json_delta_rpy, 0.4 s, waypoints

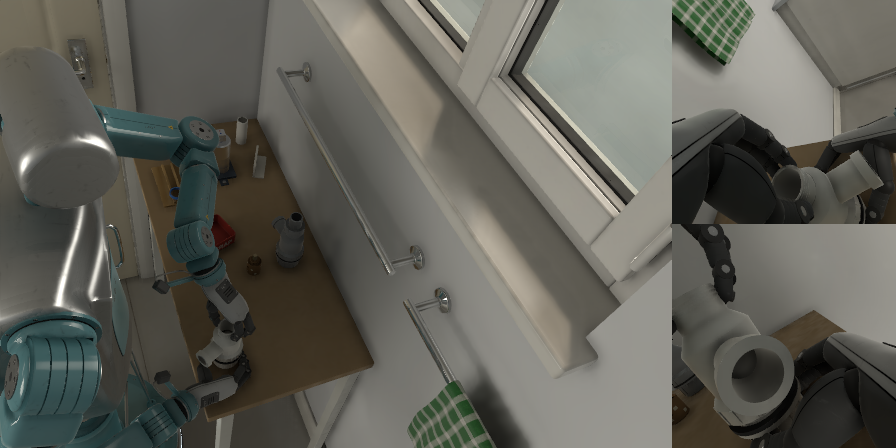R 337 -59 780, 36 88 -31, 93 -37 0, 51, tips 15 13 124, 21 79 125, 4 80 126. L 337 -55 899, 0 1 -100, -66 75 0, 31, tips 16 -23 124, 22 -69 126, 4 -69 125. Base. Camera 184 -605 1949, 34 56 -76, 93 -31 19

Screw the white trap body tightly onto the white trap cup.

{"right": {"position": {"x": 0.2, "y": 0.4, "z": -0.4}, "rotation": {"roll": 0.0, "pitch": 0.0, "yaw": 0.1}, "grip": 0.38, "thumb": {"thumb_x": 2.6, "thumb_y": 40.7, "thumb_z": -11.9}, "index": {"index_x": -0.6, "index_y": -26.8, "index_z": -6.3}, "middle": {"middle_x": 0.3, "middle_y": -14.8, "middle_z": -3.4}}, "left": {"position": {"x": -1.8, "y": 1.3, "z": -0.1}, "rotation": {"roll": -0.4, "pitch": 0.5, "yaw": -44.6}, "grip": 0.17, "thumb": {"thumb_x": 0.6, "thumb_y": -18.1, "thumb_z": -4.7}, "index": {"index_x": -0.8, "index_y": 13.2, "index_z": -3.7}, "middle": {"middle_x": 0.5, "middle_y": 5.6, "middle_z": -1.7}}}
